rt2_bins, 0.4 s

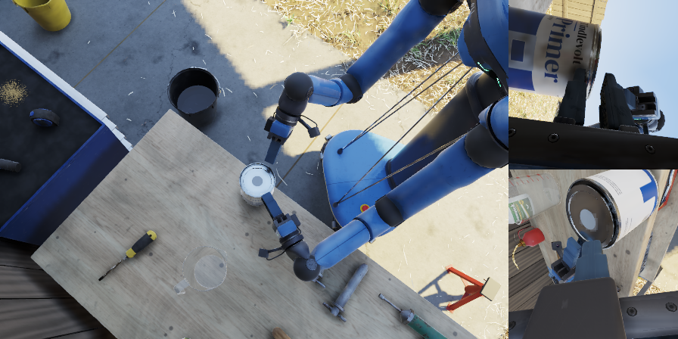R 572 112 173, 38 59 -71, -39 -59 -71, 0. L 594 216 119, 37 -93 0, 0 0 100, 20. Camera 660 480 1222, -3 -31 -95, -99 12 0

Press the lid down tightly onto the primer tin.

0 128 128 128 128 128 128 255 128 128 128 128 128 128 255
